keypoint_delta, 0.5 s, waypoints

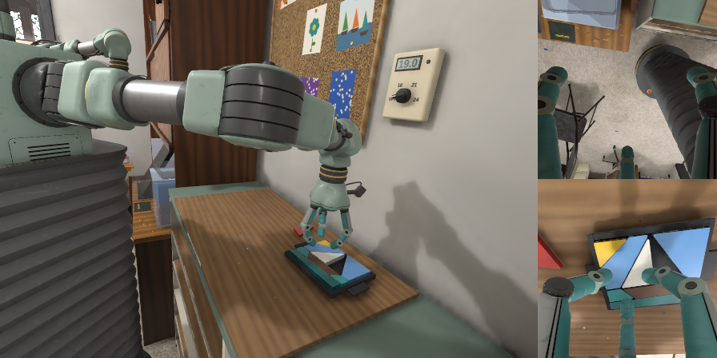R 153 302 538, 0 100 1, -10 1 -99, 40, tips 0 -29 147, 25 14 147, -24 14 146. L -543 78 979, 0 100 0, 91 0 -41, 142, tips 0 82 147, 71 -41 147, -71 -41 147. Base. Camera 374, 2 29 96, 100 -8 0

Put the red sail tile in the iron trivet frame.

R467493628492500504505500494t500501500i500500500m500500500 L500500501500501499500501499 B500500500
